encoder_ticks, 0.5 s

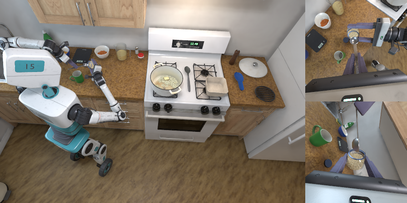R joints 38 22 -34 127 -137 58 -49, 498 46 1154, 59 79 -19, 50 -17 85, 65. L joints 147 34 -102 113 -56 81 57, 371 81 1228, 33 -12 -93, -34 -94 0, 13. Torso joints 391. Base. Camera -267 -852 2216, 51 22 -83, 43 -90 2
2477,2301,1667,3494,486,2703,1487,65,3726,2434,891,3335,1414,2970,2691,13,391,0,0,2048

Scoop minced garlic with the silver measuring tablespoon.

2477,2301,1667,3495,485,2702,1487,55,3683,2405,870,3306,1371,2940,2680,0,391,0,0,2048
